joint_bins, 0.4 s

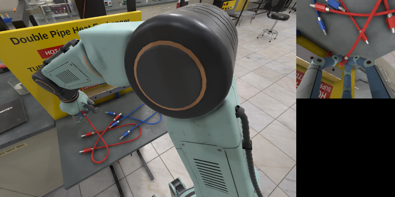R joints -29 15 95 -17 47 -60, 484 232 1009, 28 1 -96, -14 99 -4, 8, tips 0 -17 144, 6 9 141, -3 9 140. Torso joints 214. Base. Head -31 46. Camera 44 168 1462, 59 -36 -72, -52 -86 0

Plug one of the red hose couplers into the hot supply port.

128 128 128 128 128 128 42 128 124 133 131 130 134 125 130 134 128 128 128 128 128 128
